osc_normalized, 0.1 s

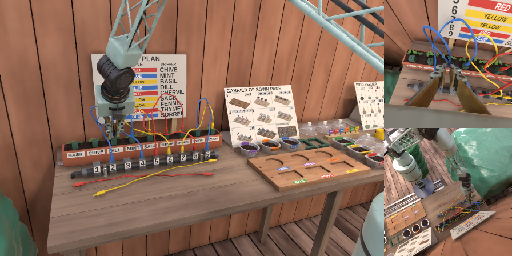R 497 -878 152, -1 -58 -82, -100 -1 2, 11. Base. Camera 593 164 602, -35 -85 -38, -93 36 6

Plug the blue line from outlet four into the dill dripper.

[-0.001, -0.011, 0.000, 0.000, 0.000, 0.000, 1.00, 0.000, 0.000, 0.000]
